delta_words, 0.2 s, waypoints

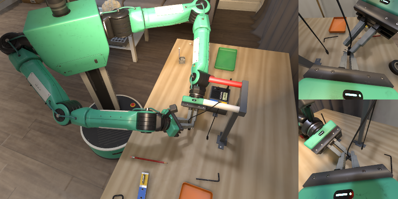R 107 685 405, 81 54 24, 34 -10 -94, 18. L 121 716 421, -27 54 -80, -89 18 42, 9. Camera 1588, -7 78 63, 100 9 0

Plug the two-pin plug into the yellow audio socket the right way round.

R right 1 tipaway 0 close 18 L right 0 close 9
